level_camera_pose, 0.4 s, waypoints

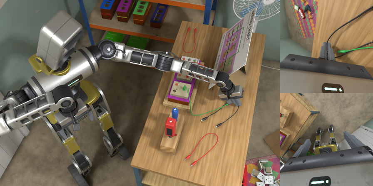R -321 1101 613, 0 100 0, -79 0 -61, 110. L 398 1469 916, 49 86 -14, -83 51 24, 2. Base. Camera 1505, -6 82 57, 100 7 0
R420775403500600500421500439110 L599867479549586486417551524002 B500500500

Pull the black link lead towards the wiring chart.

L603870485551586492416552514000
